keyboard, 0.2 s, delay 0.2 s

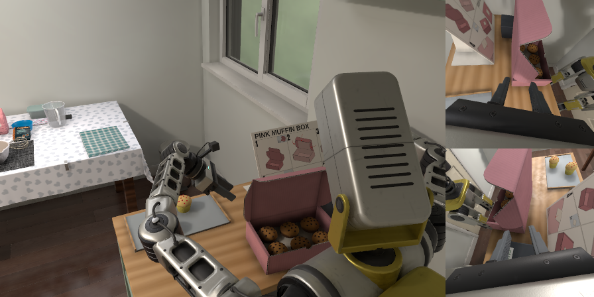R 387 625 1014, -58 67 -46, -63 -2 77, 38. L 24 624 867, 74 67 10, 12 2 -99, 41. Base. Camera 1711, 0 48 88, 100 0 0

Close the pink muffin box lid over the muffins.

R> a13 f12 s13 z5 L> d16 f12 w2 e4 z3
